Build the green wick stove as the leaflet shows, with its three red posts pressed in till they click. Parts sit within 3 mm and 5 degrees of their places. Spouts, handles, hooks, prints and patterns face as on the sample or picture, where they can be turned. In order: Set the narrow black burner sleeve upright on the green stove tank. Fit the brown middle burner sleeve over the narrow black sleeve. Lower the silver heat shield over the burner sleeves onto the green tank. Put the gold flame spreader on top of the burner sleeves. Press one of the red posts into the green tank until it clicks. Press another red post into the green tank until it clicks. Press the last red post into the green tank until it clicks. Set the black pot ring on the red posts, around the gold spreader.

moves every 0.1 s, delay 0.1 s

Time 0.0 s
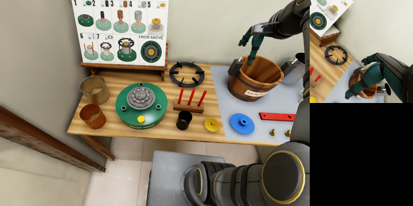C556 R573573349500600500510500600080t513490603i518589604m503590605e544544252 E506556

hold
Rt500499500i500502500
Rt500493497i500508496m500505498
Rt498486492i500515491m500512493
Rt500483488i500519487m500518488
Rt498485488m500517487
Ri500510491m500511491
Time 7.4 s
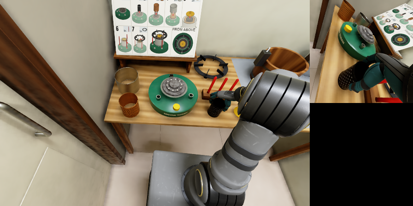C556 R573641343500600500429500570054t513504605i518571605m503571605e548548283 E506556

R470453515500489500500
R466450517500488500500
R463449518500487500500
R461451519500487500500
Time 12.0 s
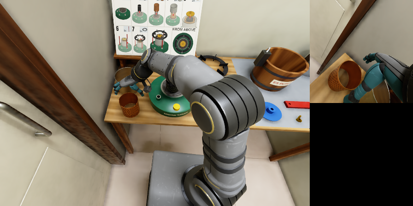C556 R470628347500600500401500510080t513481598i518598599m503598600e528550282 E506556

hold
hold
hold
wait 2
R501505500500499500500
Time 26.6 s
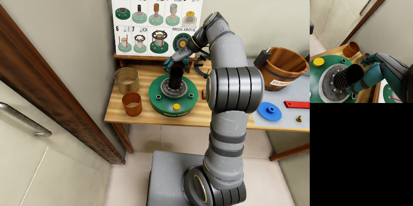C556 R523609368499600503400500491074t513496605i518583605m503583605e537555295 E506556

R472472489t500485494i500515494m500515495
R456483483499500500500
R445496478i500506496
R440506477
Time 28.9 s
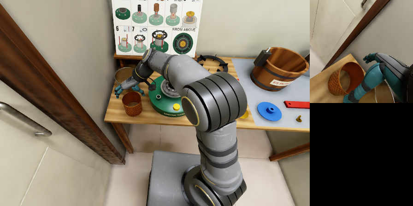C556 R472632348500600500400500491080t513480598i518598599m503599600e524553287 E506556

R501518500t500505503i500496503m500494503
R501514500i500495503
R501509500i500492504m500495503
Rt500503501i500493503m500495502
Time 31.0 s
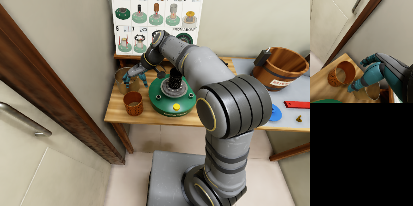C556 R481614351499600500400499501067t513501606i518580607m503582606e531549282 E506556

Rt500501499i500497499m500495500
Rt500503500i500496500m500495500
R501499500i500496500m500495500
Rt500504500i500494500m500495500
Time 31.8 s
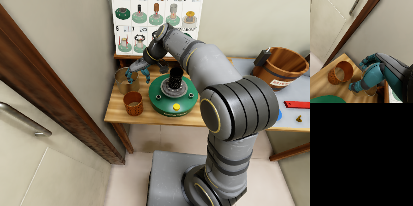C556 R483611352500600500400500502054t513504605i518572605m503571605e531548281 E506556

Rt500504500i500495500m500495500
Rt500503500i500495500m500495500
Rt500504500i500495500m500495500
Rt500504500i500495500m500495500
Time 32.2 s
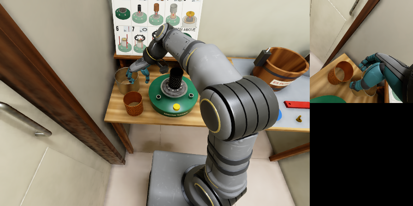C556 R483611352500600500400500502045t513508605i518566605m503565605e531548281 E506556

Rt500504500i500495500m500495500
Rt500504500i500495500m500495500
Rt500505500i500495500m500495500
Rt500505500i500495500m500495500
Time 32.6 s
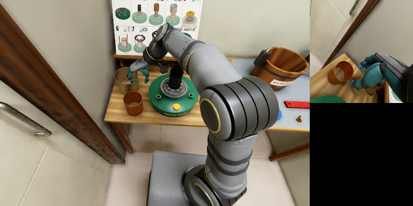C556 R483611352500600500400500502034t513512605i518560605m503559605e531548281 E506556

Rt500505500i500495500m500495500
Rt500506500i500495500m500495500
Rt500506500i500495500m500495500
Rt500506500i500495500m500495500
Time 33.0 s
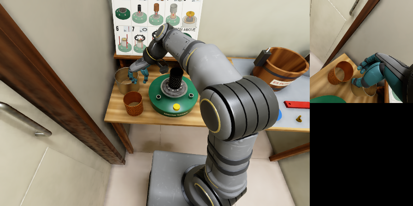C556 R483611352500600500400500502023t513518605i518554605m503553605e531548281 E506556

Rt500506500i500495500m500494500
Rt500506500i500495500m500494500
Rt500506500i500494500m500494500
Rt500506500i500494500m500495500
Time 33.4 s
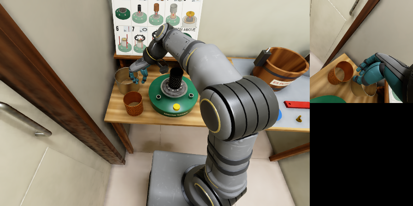C556 R483611352500600500400500502010t513525605i518549606m503547606e531548281 E506556

Rt500506500i500494500
R499500500t500499500i500506500m500509500
R494501498500501500500t500491500i500515500m500515500
R489507496500502500500t499485499i500522500m500516499
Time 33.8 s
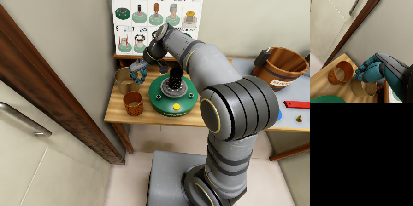C556 R483611352500600500400500502000t513531605i518544606m503543606e531548281 E506556

R485520494500504500500t500482499i500521499m500519499
R483533493500504500500t500481500i500519500m500520500
R483542493500504500500t500480500i500517499m500521500
R486541495500503500500t500480500i500518500m500520500
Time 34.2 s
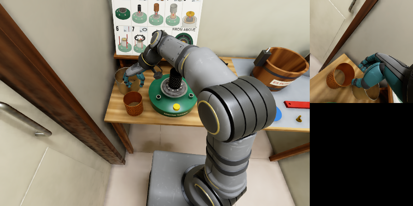C556 R478617350500600500400500505041t513513604i518568606m503566605e530549281 E506556

R490532496500503500500t500481498i500517498m500519499
R494520498t500482494i500517494m500519496
Rt500486494i500513494m500515495
R499503499i500508495
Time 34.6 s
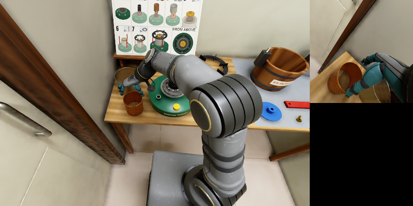C556 R473629348500600500400500509080t513489603i518590604m503590605e528550283 E506556

Ri500506496
R501500500i500504497m500501499
Ri500504497
Ri500503497
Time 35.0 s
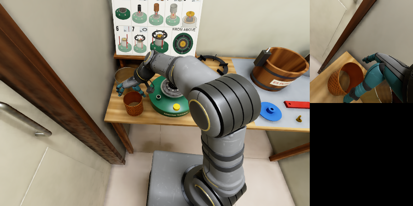C556 R473630348500600500400500509080t513481599i518595602m503599600e527550283 E506556

Ri500503497
R501501500i500503497
R501506500
R501512500
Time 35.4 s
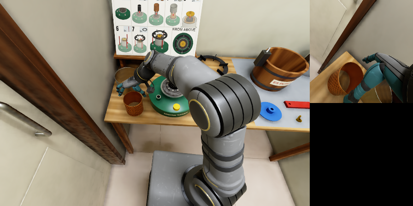C556 R473630348500600500400500509080t513481599i518595602m503599600e527550284 E506556

R501518501
R501519501
R501517501
R501513500
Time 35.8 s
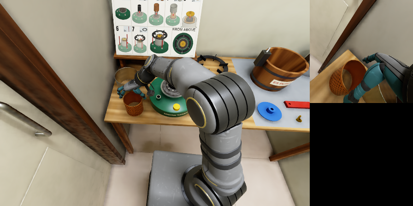C556 R473636348500600500400500509080t513481599i517595602m503599600e526551286 E506556

hold
hold
Ri501505496
Ri501506495
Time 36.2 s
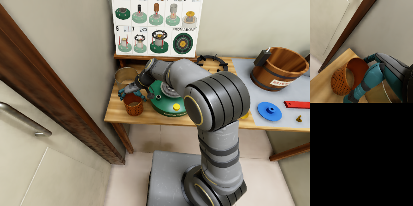C556 R473639348500600500400500509080t513481599i517596601m503599600e526552287 E506556

Ri501506495
Rt500505503i500488505m500495503
R501497500t500506503i500492504
R501495500i500494504m500495503
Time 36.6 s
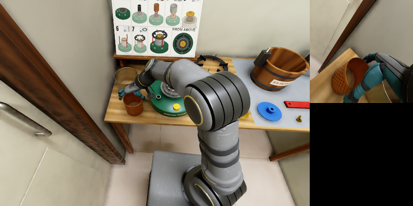C556 R473639348500600500400500509080t513482600i518596601m503597601e526552287 E506556

Rt500507503i500495503m500495503
Rm500495502
Ri500494503m500494502
Rt500501500i500499501m500494501
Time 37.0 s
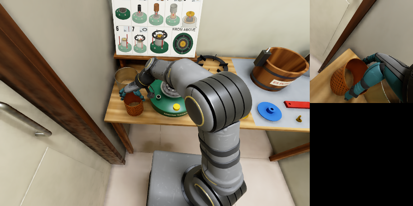C556 R473638348500600500400500509080t512487602i518590604m503591605e526552286 E506556

Rt500501500
Rm500495500
Rt500507502i500496501m500499500
Rt500513504i499494502m500499500
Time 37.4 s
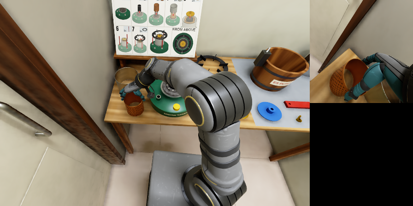C556 R473638348500600500400500509080t512486602i518590604m503586605e526552286 E506556

Rt500518505i499491503m500498501
Rm500497500
hold
R500499501t501516504
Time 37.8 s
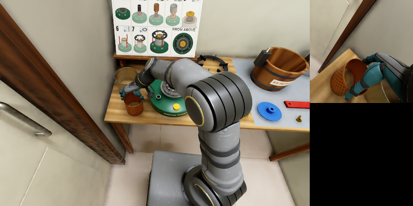C556 R473638348500600500400500509080t512488603i518589604m503587605e526552286 E506556

R500496501
R501492500
R501488500
R503484501501500500500t501514503m501495501
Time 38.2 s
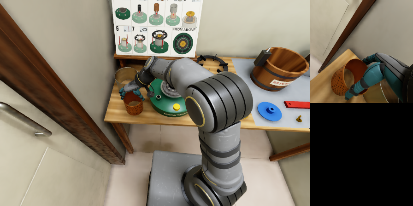C556 R473636348500600500400500509080t512489603i518589604m503587605e526552286 E506556

R507479503
R512471505500501500500
R517461507500502500500
R521452508500503500500
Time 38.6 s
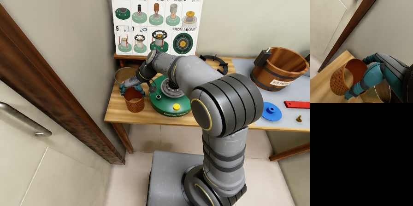C556 R476628349500600500400500509080t513488603i518589604m503587605e528550283 E506556

R524446509500504500500
R525443509500504500500
R526442510500504500500
R526443509500503500500
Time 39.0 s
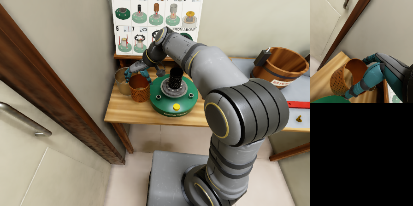C556 R484609352500600501401500514080t513488603i518589604m503587605e533547279 E506556

R527444510499503500500t499514504i500491503
R531447512499504500500
R538454515500504500500
R546465518500504500500
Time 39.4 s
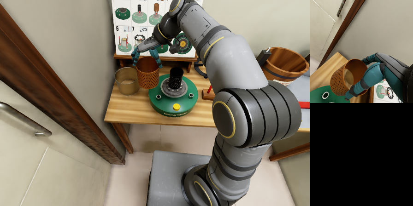C556 R492592355500600500402500518080t512488603i518589604m504587606e535547278 E506556

R553478520500504500500
R555489521500503500500
R554498520500503500500e503507519
R546505518500503500500t501514503i499492502m500495500
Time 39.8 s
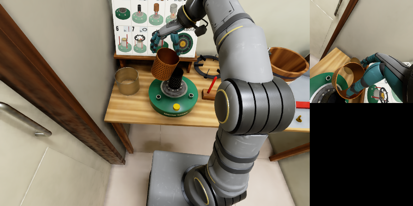C556 R511582363500600501403500523073t512497605i518582606m504584606e537548282 E506556

R532510513m500496500
R519510508500502500500t501495498i500504498m500498499
Rt500493498i500505498m500496500
Ri500505498m500496500
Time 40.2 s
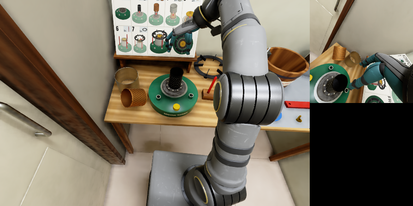C556 R522585367500600500403500525063t513503606i517578607m504580606e538550287 E506556

Rt500498499i500504498m500495500
Rt500502499i500504498m500496499
Rm500495499
Rt500503500i501508498m500495500
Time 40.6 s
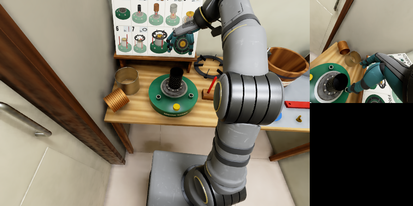C556 R523585368500600500403500526064t513500605i517579607m504574605e538550287 E506556

Rt500504500m500495500
Rt500505500m500495500
Ri500503499m500495500
Rt500504500m500495500
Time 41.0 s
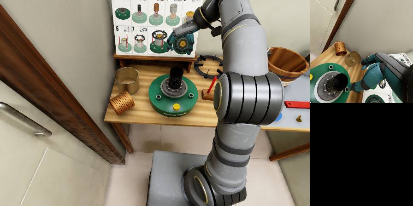C556 R523585368500600500403500526060t513505605i518586605m504568605e538550287 E506556

Rt500504500m499495500
Rt500504500m499495500
Rt500504500m500496500
Rt500504500m500495500
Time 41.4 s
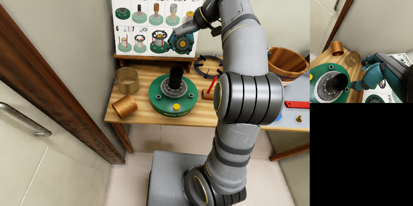C556 R523585368500600500403500526053t513509605i518587605m503562605e538550287 E506556

Rt500504500m500495500
Rt500504500
Rm500495500
Rt500503500m500495500
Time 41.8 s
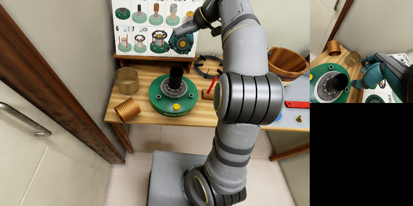C556 R523585368500600500403500526046t513513605i518587605m503557605e538550287 E506556

Rt500503500
Rt500503500m500495500
Rt500503500m500495500
Rt500503500m500495500
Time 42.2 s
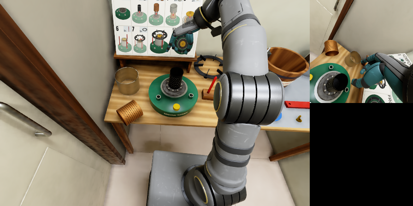C556 R523585368500600500403500526040t513516605i518587605m503552605e538550287 E506556

Rt500503500m500495500
Rt500504500m500495500
Rm500495500
Rt500504500m500495500
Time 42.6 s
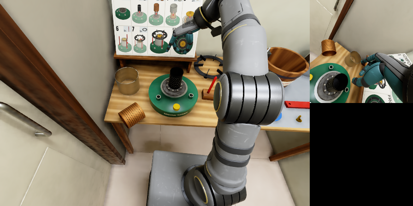C556 R523585368500600500403500526035t513519605i518587605m503547605e538550287 E506556

Rt500504500
Rt500504500
Rt500504500
Rt499504500
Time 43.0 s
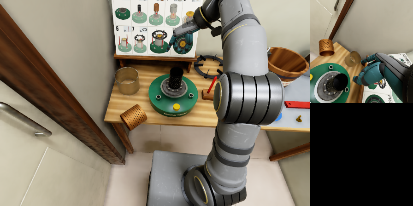C556 R523585368500600500403500526028t513524605i518587605m503542605e538550287 E506556

Rt499504500
Rt500504500
Rt500504500
Rt500504500
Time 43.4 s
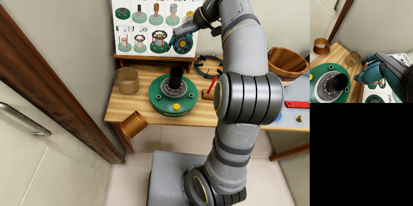C556 R523585368500600500403500526023t513528605i518587605m503542605e538550287 E506556

Rt500504500
Rt500504500
Rt500504500
Rt500505500
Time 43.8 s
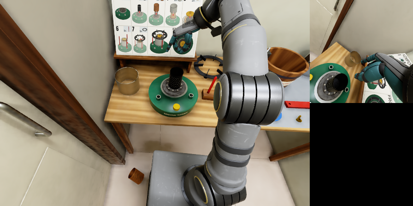C556 R523585368500600500403500526019t513533605i518587605m503542605e538550287 E506556

Rt500503499i500498501m500499500
Rt500500499i500501500m501500500
Rt500502500i500496500m501500500
Ri500497500m500500499
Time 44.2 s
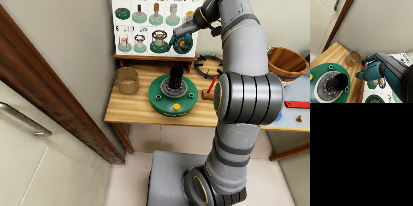C556 R523585368500600500403500526016t513535604i518586605m504542605e538550287 E506556

Ri500497500m499500500
Ri500501499
Ri500503498
Ri500503498
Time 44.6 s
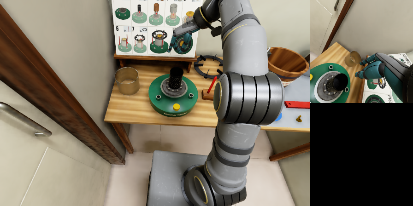C556 R523585368500600500403500526012t513536605i518579607m503542606e538550287 E506556

Ri500503498
Rt500505498i500505499m501498499
Rt501510496i500502500m501496498
Rt499500500i500504499m500499500
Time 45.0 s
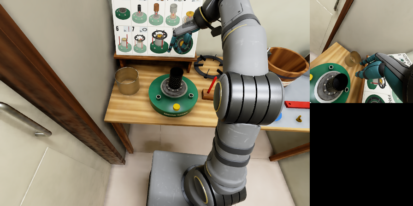C556 R523585368500600500403500526010t513538604i517581607m503542606e538550287 E506556

Ri500501499
hold
Ri500499499
Ri500497499
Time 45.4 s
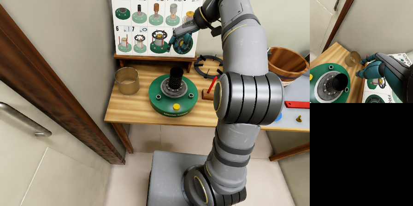C556 R523585368500600500403500526011t513538605i517582606m503541606e538550287 E506556

hold
Ri500496500
Ri500494500
hold
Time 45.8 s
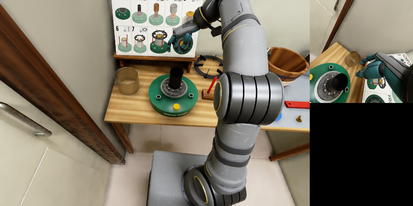C556 R523585368500600500403500526009t513538605i517578605m503541606e538550287 E506556

Ri500495500
Ri500495500
Ri500495500
Ri500495500
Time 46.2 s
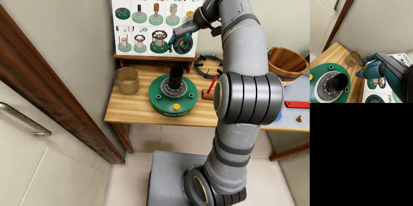C556 R523585368500600500403500526006t513538605i517571605m503541606e538550287 E506556

Ri500495500
Ri500495500
Ri500495500
Ri500495500
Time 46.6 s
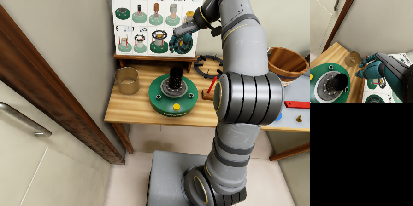C556 R523585368500600500403500526002t513538605i517565605m503541606e538550287 E506556

Ri500495500
Ri500495500
Ri500495500
Ri500495500
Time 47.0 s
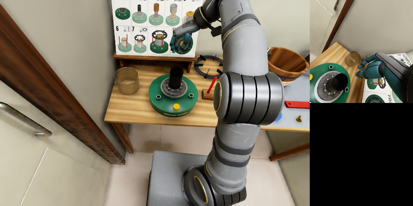C556 R523585368500600500403500526000t513538605i517560605m503541606e538550287 E506556

Ri500495500
Ri500495500
Ri500495500
Ri500495500 E505501
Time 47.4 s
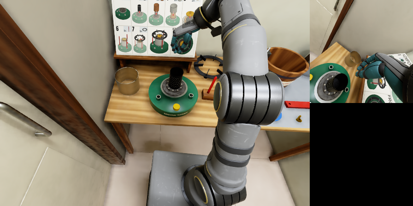C556 R523585368500600500403500526000t513538605i517554605m503541606e538550287 E506556

Ri500495500 E522503
Ri500495500 E549507
Ri501495500 E581511
Ri500494500 E612515
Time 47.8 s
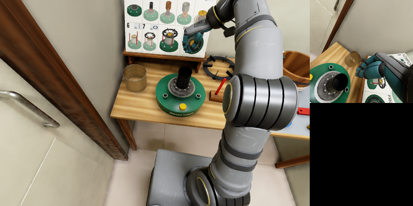C557 R537585365500600500407500536000t513538605i517548606m503541606e544550283 E512557

Ri500494500 E637519
Rt500503498i500497498m500499499 E656522
Rt500505498i500497498 E666523
Rt500507498i500497498 E667523
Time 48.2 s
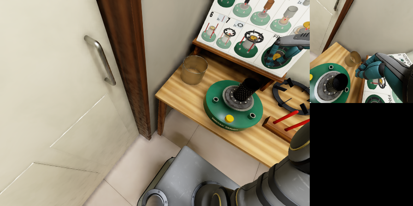C561 R600584326500600500440500580000t513537605i518545606m503541605e563549254 E544562

Rt501513495i499491497m501497498 E659522
Ri499491497 E642520
Rt501510496i499492497 E617516
E586512
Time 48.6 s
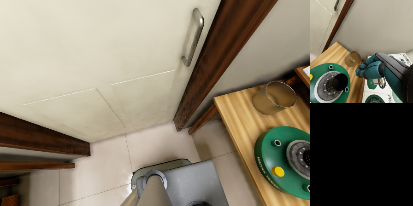C567 R635582248500600500500500600000t513540604i518546606m504540605e562547213 E581567

Rt501508496i499493497 E552507
hold
Rt501509495
Rt501510495i500492497
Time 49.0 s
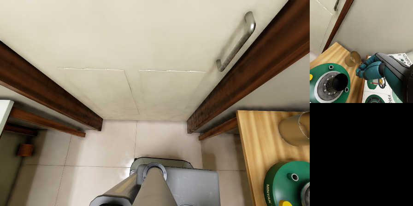C568 R634582217500600500523500597000t513539604i518546606m504540604e555547200 E595569

Ri500493497m500497499
Rt500509495
hold
Ri499494497 E502499
E517494
Rt500508496i499495498m500498499 E544485
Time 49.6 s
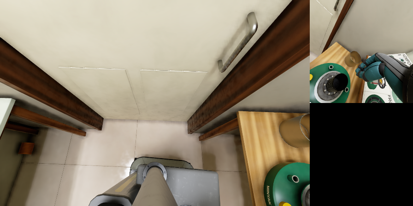C568 R634582216500600500524500597000t513539602i519545605m504540605e554547199 E595569

E579473
E612461
Rt500508496 E636453
Ri500495498 E647449
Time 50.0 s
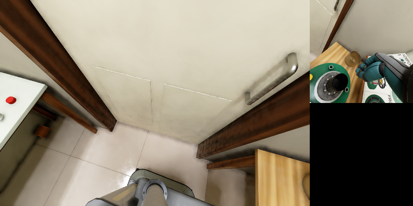C563 R625583182500600500548500588000t513539602i519545605m503540604e543548185 E610564

E643450
Rt500507496 E625456
E594467
E557480
